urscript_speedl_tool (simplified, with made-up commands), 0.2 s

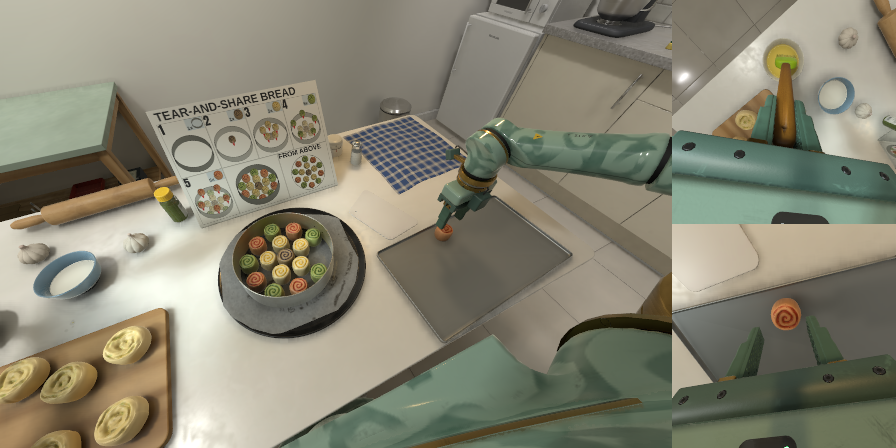R 283 470 393, -1 100 0, 88 1 47, 51. L -679 250 91, -24 96 14, 45 -2 89, 19. Base. Head -23 51. Camera 549, 0 78 63, 100 0 0

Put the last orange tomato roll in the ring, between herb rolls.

right: speedl(in_tool([0.001, 0.002, 0.005, 0.00, 0.00, 0.00]), a=5)
right: rq_move(136)
left: speedl(in_tool([0.000, 0.000, 0.000, 0.00, 0.00, 0.00]), a=5)
left: rq_move(233)
set_base([0.000, 0.000, 0.00])
set_head([0.00, 0.00])
